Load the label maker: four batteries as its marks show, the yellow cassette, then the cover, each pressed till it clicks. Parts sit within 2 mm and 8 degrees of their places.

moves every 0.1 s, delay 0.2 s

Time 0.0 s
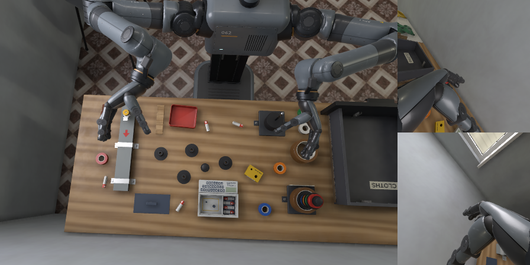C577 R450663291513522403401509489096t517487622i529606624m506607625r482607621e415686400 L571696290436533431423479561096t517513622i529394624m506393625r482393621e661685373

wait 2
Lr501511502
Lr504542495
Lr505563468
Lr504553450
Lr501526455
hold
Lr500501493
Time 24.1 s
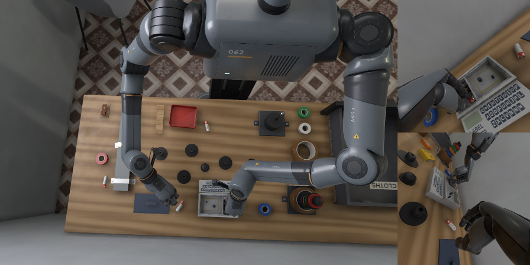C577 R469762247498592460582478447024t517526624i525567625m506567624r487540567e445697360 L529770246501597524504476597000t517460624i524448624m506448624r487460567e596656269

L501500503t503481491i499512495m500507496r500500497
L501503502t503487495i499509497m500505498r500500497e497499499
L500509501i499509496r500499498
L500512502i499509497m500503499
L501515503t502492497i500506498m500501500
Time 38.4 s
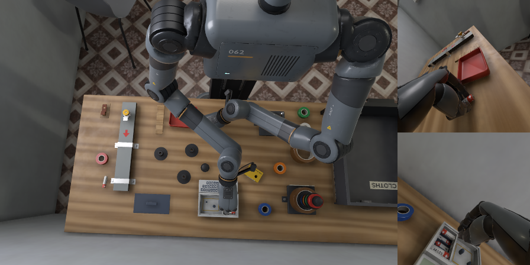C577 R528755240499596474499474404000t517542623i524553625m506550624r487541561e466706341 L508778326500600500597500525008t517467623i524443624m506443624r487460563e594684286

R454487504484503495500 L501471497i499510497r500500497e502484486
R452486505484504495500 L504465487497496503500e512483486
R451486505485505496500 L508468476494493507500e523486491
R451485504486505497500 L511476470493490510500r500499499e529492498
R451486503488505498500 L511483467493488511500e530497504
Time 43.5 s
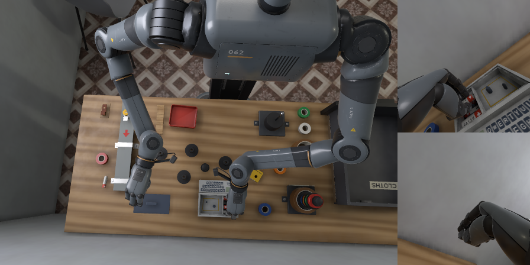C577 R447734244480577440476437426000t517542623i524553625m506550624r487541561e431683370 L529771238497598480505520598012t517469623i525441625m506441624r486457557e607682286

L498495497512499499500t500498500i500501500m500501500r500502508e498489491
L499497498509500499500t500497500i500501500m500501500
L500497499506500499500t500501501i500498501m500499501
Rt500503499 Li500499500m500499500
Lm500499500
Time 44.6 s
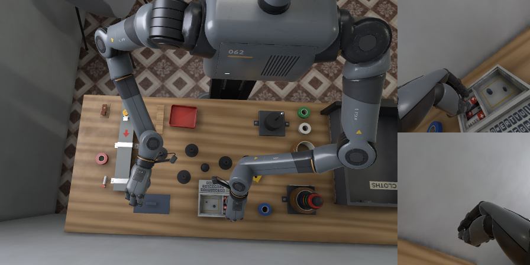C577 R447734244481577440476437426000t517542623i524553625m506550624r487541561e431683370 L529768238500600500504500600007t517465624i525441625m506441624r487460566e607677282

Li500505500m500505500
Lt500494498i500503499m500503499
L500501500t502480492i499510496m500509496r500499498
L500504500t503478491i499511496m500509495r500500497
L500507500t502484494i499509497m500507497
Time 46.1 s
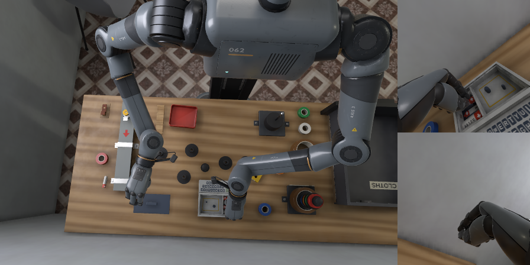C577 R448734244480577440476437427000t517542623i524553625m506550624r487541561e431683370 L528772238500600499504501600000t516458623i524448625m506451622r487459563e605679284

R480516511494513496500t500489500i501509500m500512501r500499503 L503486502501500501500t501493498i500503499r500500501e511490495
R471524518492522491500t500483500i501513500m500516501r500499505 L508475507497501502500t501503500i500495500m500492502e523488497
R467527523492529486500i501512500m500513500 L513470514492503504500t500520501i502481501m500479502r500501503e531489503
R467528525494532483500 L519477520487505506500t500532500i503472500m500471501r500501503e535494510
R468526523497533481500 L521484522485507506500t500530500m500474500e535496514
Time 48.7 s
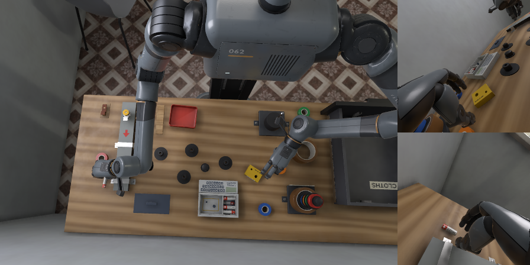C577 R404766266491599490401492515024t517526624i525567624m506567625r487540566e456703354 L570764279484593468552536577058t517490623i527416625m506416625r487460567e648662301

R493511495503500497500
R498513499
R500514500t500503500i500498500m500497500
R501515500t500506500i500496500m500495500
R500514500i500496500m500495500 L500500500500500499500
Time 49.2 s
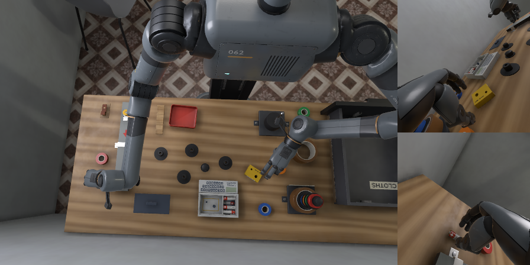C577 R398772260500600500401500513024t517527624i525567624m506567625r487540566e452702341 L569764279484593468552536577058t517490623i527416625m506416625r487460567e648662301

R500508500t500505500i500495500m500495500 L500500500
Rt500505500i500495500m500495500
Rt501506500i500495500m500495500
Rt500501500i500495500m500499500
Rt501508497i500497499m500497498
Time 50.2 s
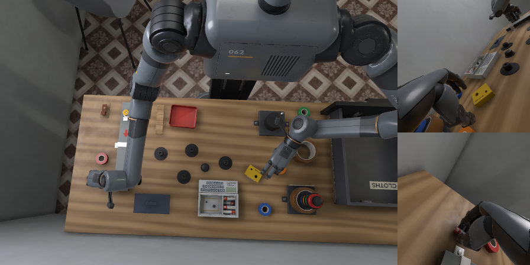C577 R398777260500600499401500513008t516534623i525559624m506559624r487540564e453702339 L570764279485593468553535577058t517490623i527416625m506416625r487460567e648662301

R500500500
R501486500r500500497
R504472500500499500500e495499513
R519467498496496501500
R535471496492492502500r500501498
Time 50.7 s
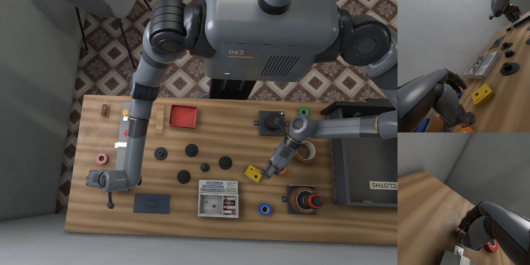C577 R398775260500600500401500513008t516535623i525560625m506559624r487540560e453702340 L569765278485593468553535577058t517490623i527416625m506416625r487460567e648662301

R544479495490489503500
R546486495489486504500
R545490494490485504500r500501499e509501530
R544493494491485504500e506499526
R543495494491484504500e505498523
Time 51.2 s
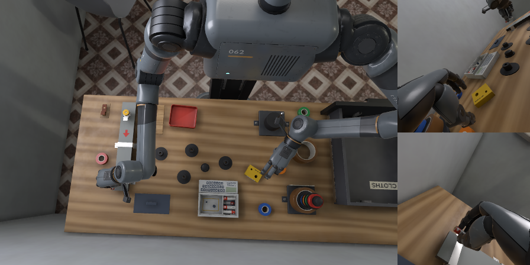C577 R416761258497599485400496498008t516535623i525560625m506559624r487541557e457704355 L570764279485593468553535577058t517490623i527416625m506416625r487460567e648662301

R544497495492483504500e504497520
R543497495493483505500e502497516
R542498494494483505500e500497512
R542499494496483505500e499498508
R542499494497483505500e498498505
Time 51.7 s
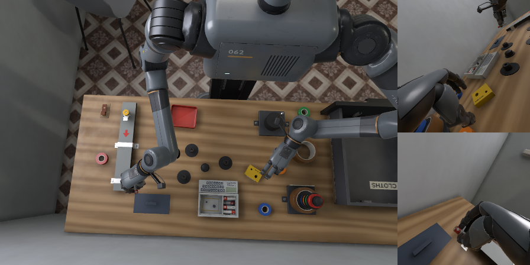C577 R439758254495595469406485470008t516535623i525560625m506559624r487542557e459703367 L570764279485593468553535577058t517490623i527416625m506416625r487460567e648662301

R542499493498482505500
R541500493499482505500
R541500494500482505500
R542500494501482504500
R542500493502482504500e495500490
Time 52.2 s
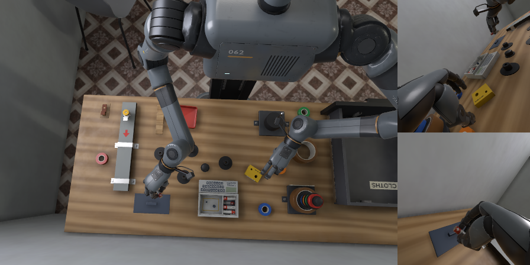C577 R463757250496593463423474442008t516535623i525560625m506559624r487542557e459702369 L570764279485593468553535577058t517490623i527416625m506416625r487460567e648662301

R541501493503482503500e494501487
R541502492504482502500e497502485
R542502492505482502500e499503484
R542501492506482501500e500503481
R542502492507483500500e501503478
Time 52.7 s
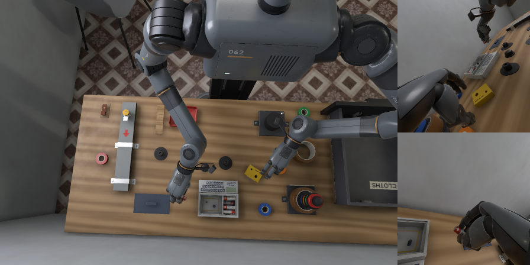C577 R485758247501594466448471419008t516535623i525560625m506559624r487542557e457703363 L569764279485593468553535577058t517490623i527416625m506416625r487460567e648662301

R543502492508483499500e502503475
R544503492508483499500e503503473
R544504492509484498500e505503470
R544505492510485496500e508502468
R543506492510486496500e510500468
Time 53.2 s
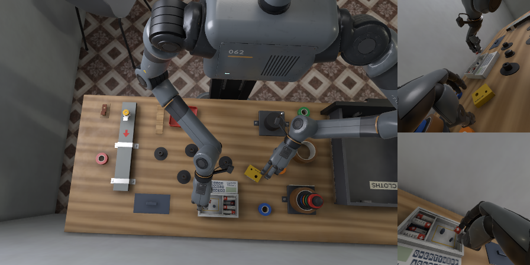C577 R509759243508598480478482404008t516535623i525560625m506559624r487542557e458704351 L570764279485593468553535577058t517490623i527416625m506416625r487460567e648662301

R538506492509488496500
R526504494506492497500
R514502498503496498500
R506501500
R502500500
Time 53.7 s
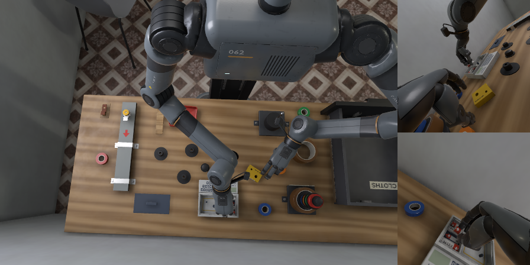C577 R530762240516599499501499400008t516535623i525560625m506559624r487542557e464705335 L570765278485593468553535577058t517490623i527416625m506416625r487460567e648662301

R500500499500500499500
R500500499
Rt503518494i499490496r500501500
hold
hold
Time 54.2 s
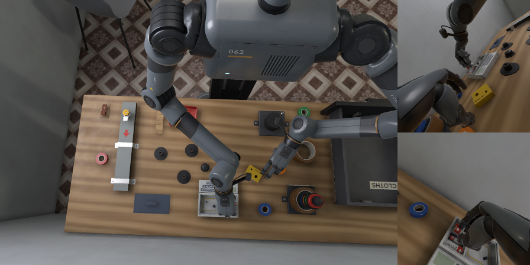C577 R532763240517598500502500400008t516535623i525560625m506559624r487542557e464705334 L570764279485593468553535577058t517490623i527416625m506416625r487460567e648662301

R500506501499499500500
R500512501498499500500
R501513501
R500510500499500500500
R498505500
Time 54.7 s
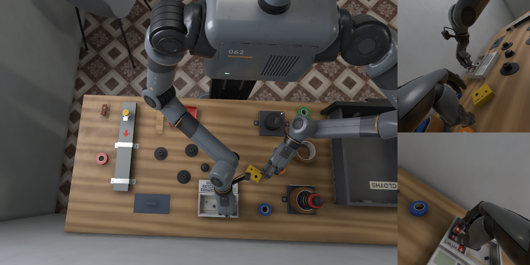C577 R532765240517598499503498400008t516535623i525559624m506559624r486543557e465705335 L570764279485593468553535577058t517490623i527416625m506416625r487460567e648662301

R496502500500500501500
R498501500500500505500
R500502500500500509500t502514495i499492497m500493497
R501502500500500508500t500505499i500497499m500498499
R500501500500500504500t500499500i500501500m500501500
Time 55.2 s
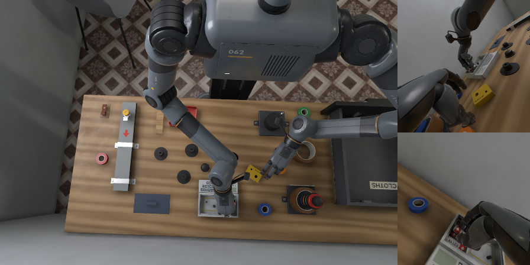C577 R531768240515599498503497400008t517535624i525560624m506559624r486543557e466705334 L570764279485593468553535577058t517490623i527416625m506416625r487460567e648662301

R500499501t500499500i500501500
R500497501500501501500t500498500i500502500m500502500
R501495500500502503500t500498500i500502500m500502500
R502493500500502504500t500501500i500501500m500499500r500497510
R502495500500503504500i500498500r500498507
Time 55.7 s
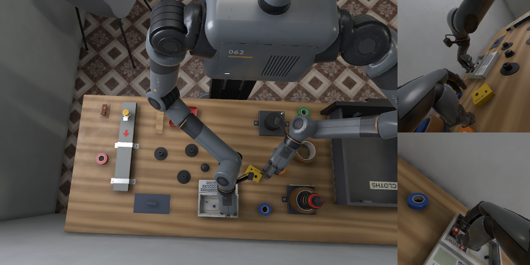C577 R531768240507600498502498400011t517533624i525561624m506560625r486543557e468705333 L569764279485593468553535577058t517490623i527416625m506416625r487460567e648662301

R501497500500503504500r500499506
Rr500500503
hold
R500500500
Rr500500501
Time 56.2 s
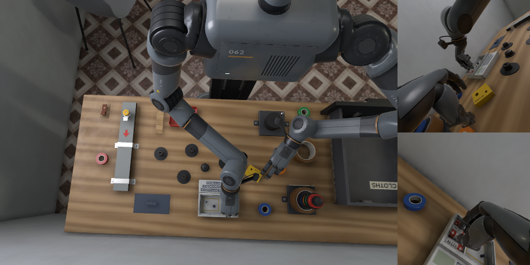C577 R532766240500600498498498400010t517533624i525560624m506559625r487541565e471706332 L570764278485593468553535577058t517490623i527416625m506416625r487460567e648662301

Rt500503500i500498500m500497500
R501500501t500505500i500496500m500495500
R501501501t500506500i500495500m500495500
Rt500505500i500495500m500495500
Rt500505500i500495500m500496500
Rt500505498i500498499m500498499
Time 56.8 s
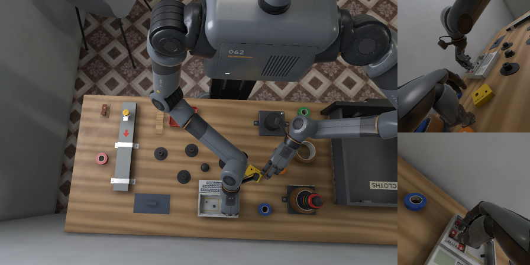C577 R532766240500600498498498400002t517538624i524557625m506555625r487540567e471706332 L570764278485593468553535577058t517490623i527416625m506416625r487460567e648662301

R500501500t502519493i499491497m500491496r500500498
R500504500t505533483i499483492m500485491r500500497
R500507500t504526488i499486494m500488493
R499510500t503516493i499490496m500493496r500500497e499499496
R499512500501500500500t501507497i500495498m500498499r500500497
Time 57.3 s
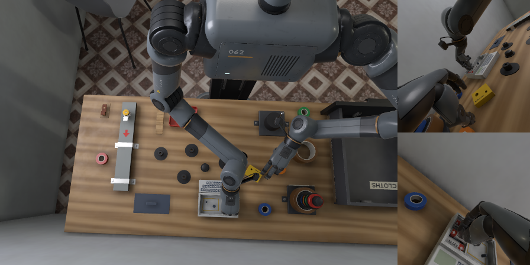C577 R532767240500600498498498400000t517545623i524553625m506550623r487540565e471706332 L570764279485593468553535577058t517490623i527416625m506416625r487460567e648662301

R499515500t502511495i499493497m500497499
R499517500t501507497i500495498m500499500r500500497
R499516500t501505499i500497499m500501501r500501499
R499516500501500500500r500501501
Rr500500502
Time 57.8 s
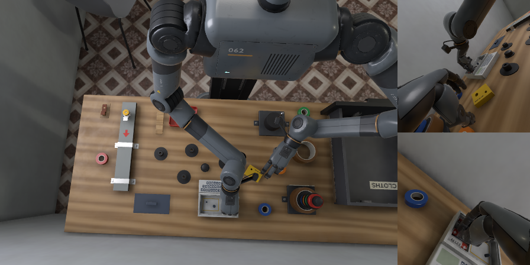C577 R532770240500600497499497400000t516543623i524553624m506548622r487540561e472705331 L569764279485593468553536577058t517490623i527416625m506416625r487460567e648662301

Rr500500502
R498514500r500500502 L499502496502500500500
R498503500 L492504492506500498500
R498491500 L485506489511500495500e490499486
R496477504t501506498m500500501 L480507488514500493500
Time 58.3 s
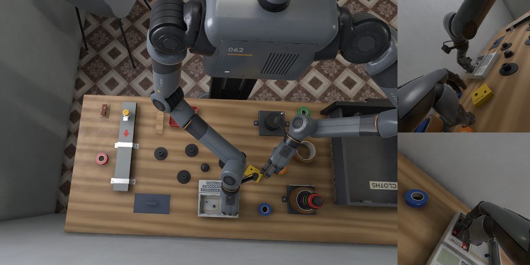C577 R532770240500600497499497400000t516543623i524553625m506548622r487541562e472705331 L569765279485594468553535578058t517490623i527416625m506416625r487460567e648662301

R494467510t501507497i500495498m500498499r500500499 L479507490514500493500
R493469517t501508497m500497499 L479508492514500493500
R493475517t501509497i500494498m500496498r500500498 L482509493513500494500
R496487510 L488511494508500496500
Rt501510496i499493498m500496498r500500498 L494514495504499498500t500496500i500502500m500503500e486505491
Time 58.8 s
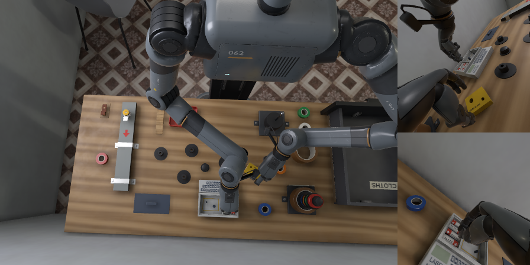C577 R530758244500600498499498400000t517544623i524554625m506550624r487541563e467706336 L560769274496600492555509583058t517490623i527416625m506416625r487460567e640662292

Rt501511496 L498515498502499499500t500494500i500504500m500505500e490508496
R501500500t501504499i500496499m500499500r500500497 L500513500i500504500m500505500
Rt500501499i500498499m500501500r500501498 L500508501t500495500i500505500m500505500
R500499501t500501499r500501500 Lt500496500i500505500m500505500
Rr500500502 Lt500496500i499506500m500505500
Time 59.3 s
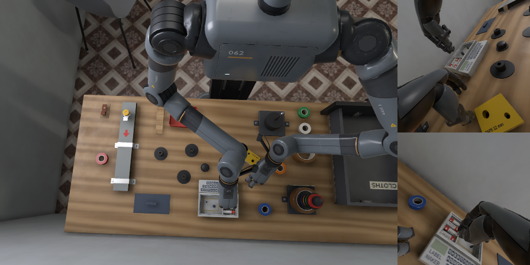C577 R529755246500600498499498400000t517544623i524554625m506550624r487541560e466706338 L556776273500600501555500584049t517486623i527420625m506420625r487460567e634665288

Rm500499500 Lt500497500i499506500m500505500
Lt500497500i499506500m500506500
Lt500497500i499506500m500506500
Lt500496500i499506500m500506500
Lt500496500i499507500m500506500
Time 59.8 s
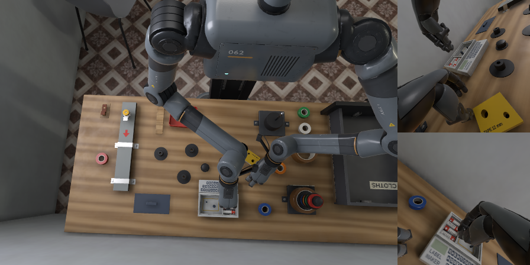C577 R529755246500600498499498400000t517543623i524554625m506550624r487541561e466706338 L556777273500600500555500584037t517481623i526428625m506428625r487460567e634666288

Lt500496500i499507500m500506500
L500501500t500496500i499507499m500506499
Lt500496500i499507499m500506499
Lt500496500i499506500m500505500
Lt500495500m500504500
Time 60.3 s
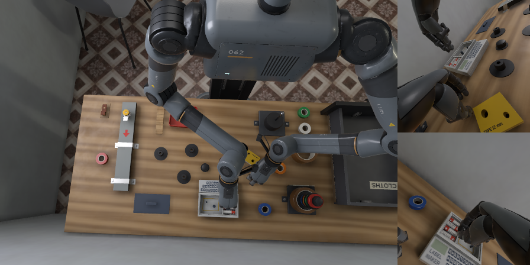C577 R529755246500600498499498400000t517543623i524554625m506550624r487541561e466706338 L556777273500600500555500584022t517476623i525438625m506437625r487460567e634666288

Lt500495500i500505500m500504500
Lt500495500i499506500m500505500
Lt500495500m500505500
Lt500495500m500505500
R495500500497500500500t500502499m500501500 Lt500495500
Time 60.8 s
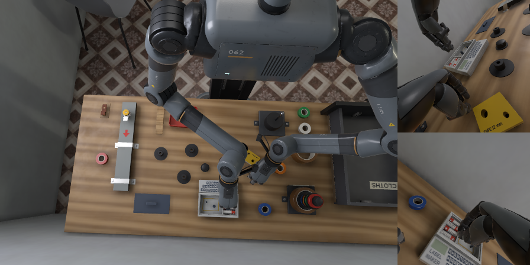C577 R529755247500600498499498400000t517543623i524554625m506550624r487541561e466706338 L556777273500600500555500584007t517469624i524446625m506444624r487460567e634666288

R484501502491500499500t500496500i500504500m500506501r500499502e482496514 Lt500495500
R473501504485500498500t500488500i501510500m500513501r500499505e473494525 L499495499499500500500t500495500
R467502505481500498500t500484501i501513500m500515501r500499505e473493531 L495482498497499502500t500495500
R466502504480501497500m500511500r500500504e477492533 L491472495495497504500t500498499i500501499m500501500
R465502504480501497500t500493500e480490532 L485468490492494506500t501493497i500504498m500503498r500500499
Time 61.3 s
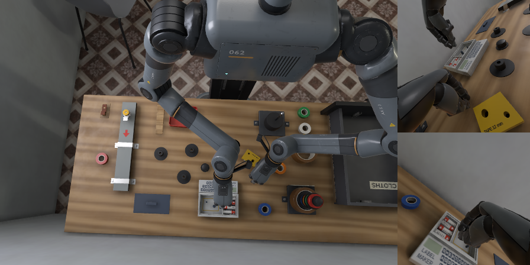C577 R523755247501599486498486401001t517539623i524557625m506555625r487541563e459705344 L556776273500600500555500584000t517462624i524449625m506449624r487460567e634666288

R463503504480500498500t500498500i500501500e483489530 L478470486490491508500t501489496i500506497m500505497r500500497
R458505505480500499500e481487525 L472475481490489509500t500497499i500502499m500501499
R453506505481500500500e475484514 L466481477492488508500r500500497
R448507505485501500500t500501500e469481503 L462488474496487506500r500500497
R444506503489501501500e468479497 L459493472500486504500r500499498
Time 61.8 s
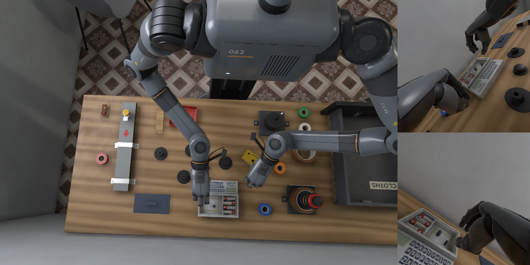C577 R503756248504587451496452413023t517527623i525567625m506566625r487541567e448699360 L546761266489598485543519589000t516459623i524449624m506451623r487460564e634665288

R444506502495501503500 L458498471503486502500m500501500r500499498
R445505501502502504500 L459503471506486499500e455515489
R446505501508503505500 L462508472510487496500e452510489
R448507501513503506500 L465510474511490495500e452507491
R453508500515503506500 L469511478511492494500e455505494
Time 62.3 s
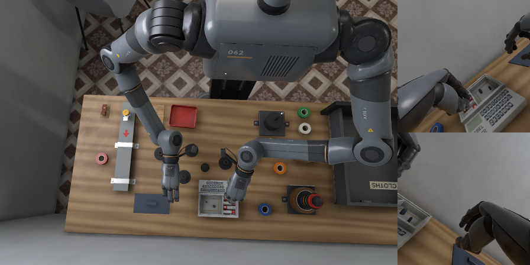C577 R474760249500580440497440420022t517528623i525566625m506566625r487541567e433688361 L525758251488598483518519597000t516460623i524448625m506450624r487459561e615675283

R463506500514502505500 L476511484509494495500e461503497
R477504500510501503500 L486508491506496497500
R489503501506501502500 L494504495503498498500
R496501501 L499502498
hold
